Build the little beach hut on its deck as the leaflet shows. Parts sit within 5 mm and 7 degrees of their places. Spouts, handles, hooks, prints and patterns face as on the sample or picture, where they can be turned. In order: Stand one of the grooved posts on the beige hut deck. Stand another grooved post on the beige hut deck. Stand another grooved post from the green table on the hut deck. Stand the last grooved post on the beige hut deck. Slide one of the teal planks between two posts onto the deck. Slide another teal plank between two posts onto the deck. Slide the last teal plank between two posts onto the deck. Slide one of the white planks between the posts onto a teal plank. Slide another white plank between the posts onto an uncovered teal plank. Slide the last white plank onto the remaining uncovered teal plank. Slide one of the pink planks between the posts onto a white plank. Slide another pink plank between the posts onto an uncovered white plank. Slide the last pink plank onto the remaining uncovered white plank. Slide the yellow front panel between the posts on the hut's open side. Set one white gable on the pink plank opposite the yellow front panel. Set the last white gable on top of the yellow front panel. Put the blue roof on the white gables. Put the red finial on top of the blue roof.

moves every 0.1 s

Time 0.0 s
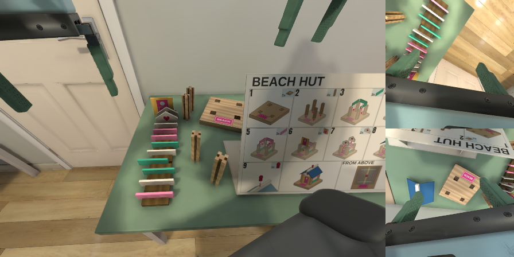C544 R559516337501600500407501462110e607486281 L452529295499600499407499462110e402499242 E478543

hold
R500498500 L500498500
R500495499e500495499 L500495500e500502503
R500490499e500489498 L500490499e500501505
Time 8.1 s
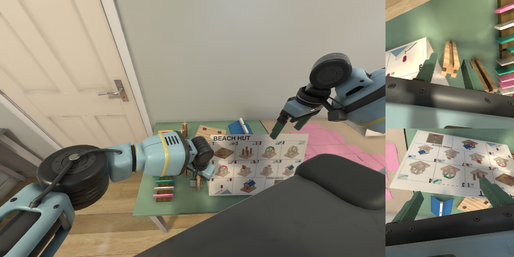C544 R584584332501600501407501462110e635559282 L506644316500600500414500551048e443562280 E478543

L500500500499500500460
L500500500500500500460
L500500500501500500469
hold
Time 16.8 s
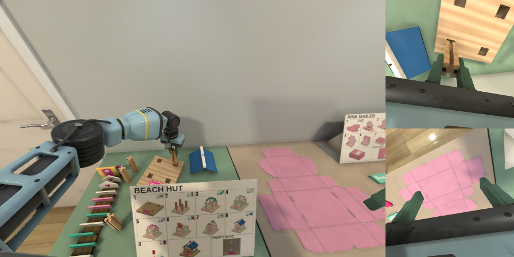C538 R622587281501600500400501509110e644561213 L475637366500600499404500529024e429559308 E505538

L500505500
L500501500
hold
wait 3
L501500501
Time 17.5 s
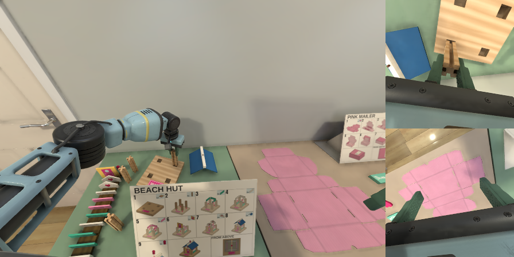C538 R622587281501600500400501509110e644561213 L474638366500600500404500529024e429560308 E505538

hold
hold
hold
L500500499500499500500
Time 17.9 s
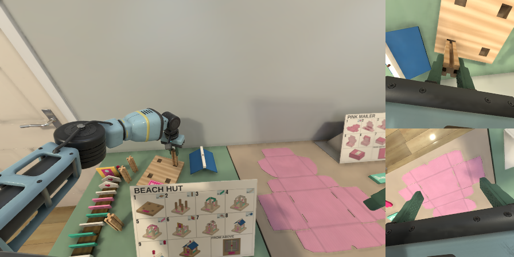C538 R622587281501600500400501509110e644561213 L475638366500600500404500529024e429560308 E505538

L500501499
L499502500
L499504500
L500506500
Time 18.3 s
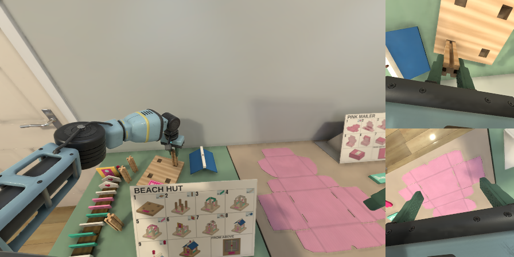C538 R622587281501600500400501509110e644561213 L474639366500600500404500528024e429560308 E505538

L501506500
L500506500
L500506500
L500506499500500500500
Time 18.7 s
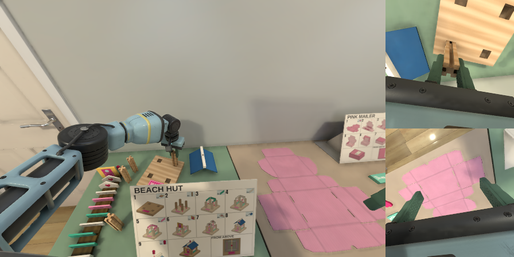C538 R622587281501600500400501509110e644561213 L475641367499600500404500528024e430562308 E505538

L500507499
L500508500
L500509500
L500509500
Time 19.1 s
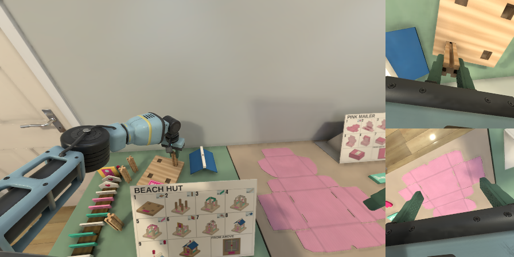C538 R622587281501600500400501509110e644561213 L475643367499600500404499528024e431563308 E505538

L500510499
L500510499
L500510500
L500510500
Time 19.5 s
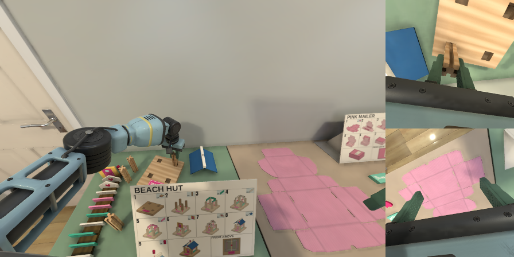C538 R622587281501600500400501509110e644561214 L475645367500600500404500528025e432564308 E505538

L500511499
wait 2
L500508499
hold
L500506499499500500521
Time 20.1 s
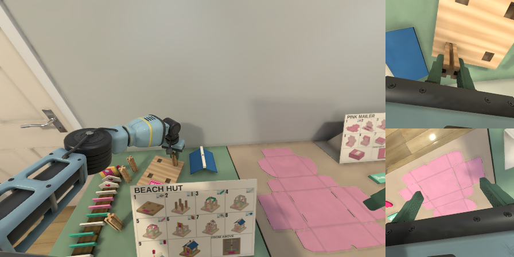C538 R622587281501600500400501509110e644561213 L474646367500600500404500528024e432565308 E505538

L500502499
L501496500
L500486501
L500480499500501500500
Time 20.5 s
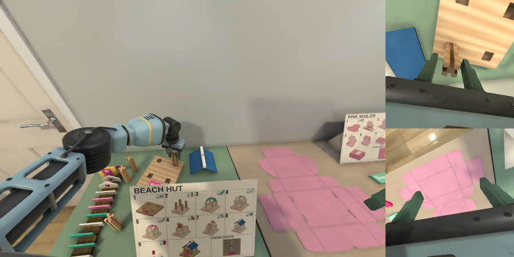C538 R622586281501600500400501509110e644561213 L475644366500600499404500528046e431564308 E505538

L500469500500502500500e491478503
L496462497500506500500e484473502
L488462488500512500500e472474499
L478468479500517500503e459476494
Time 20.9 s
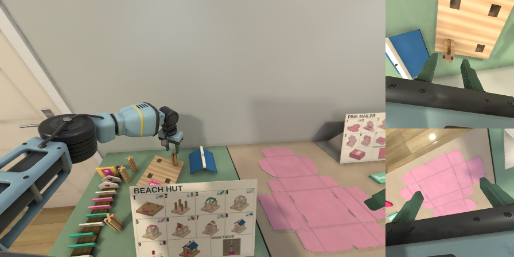C538 R622586281501600500400501509110e644561213 L472628364499600500407500538046e423553308 E505538

L469479470500518500500e451481489
L463486465499518500500
L463486462499518500500
L465488459499518500500
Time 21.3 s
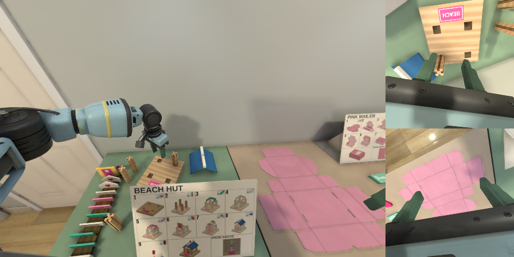C538 R622587281501600500400501509110e645561213 L458620350499600500421500562049e401546301 E505538

L467489457500518500500e455490474
L469490455500518500500e458491471
L472492454499518500500e462495470
L473492452499518501500e463497467
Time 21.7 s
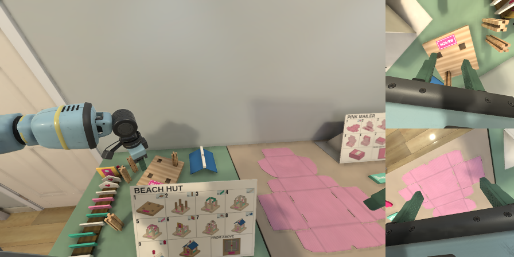C538 R622586281501600500400501509110e644561213 L444615330500600501441499581049e381542288 E505538

L474494452499518501500e466500466
L474493452499518500500e467500462
L474493451499518500500
L475494453500518500500
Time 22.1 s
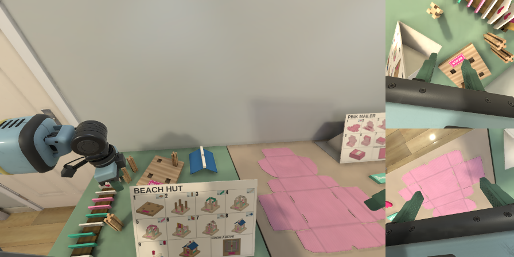C538 R622586281501600500400501509110e644561213 L433612309500600501465499594049e366543271 E505538

L477499456500518500500
L481510463499518501500
L487526475499519501500
L493537487499518501500
